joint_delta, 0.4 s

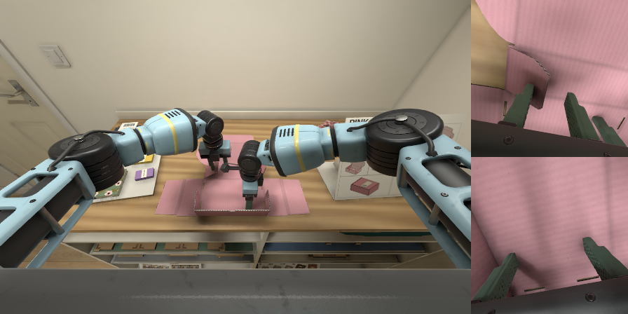R joints 101 13 -117 86 91 -63 -16, 453 -47 15, 0 0 -100, 100 -1 0, 90. L joints 90 12 -94 60 87 -76 48, 560 66 51, -1 -8 -100, -1 -100 8, 44. Torso joints 501. Base. Head 0 46. Camera 114 -1 567, 70 0 -72, 0 -100 0

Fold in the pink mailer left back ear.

R489495492492491509499500 L487484500478484507497500 B500500500
